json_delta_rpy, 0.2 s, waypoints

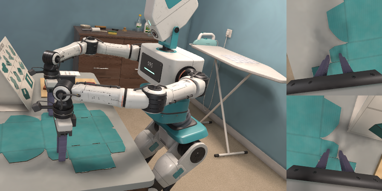R 583 -130 17, 1 5 -100, -8 -100 -5, 39. L 612 228 16, -1 -6 -100, -8 -99 6, 40. Base. Camera 816 1096 625, -48 -80 -37, -88 46 14

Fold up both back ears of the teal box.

{"right": {"position": {"x": 0.2, "y": 3.5, "z": -4.0}, "rotation": {"roll": 0.1, "pitch": 0.0, "yaw": 0.1}}, "left": {"position": {"x": -0.5, "y": -2.7, "z": -4.1}, "rotation": {"roll": 0.1, "pitch": 0.0, "yaw": 0.0}}, "base": {"forward": 0.1, "left": -0.2, "turn_left": 0.0}}
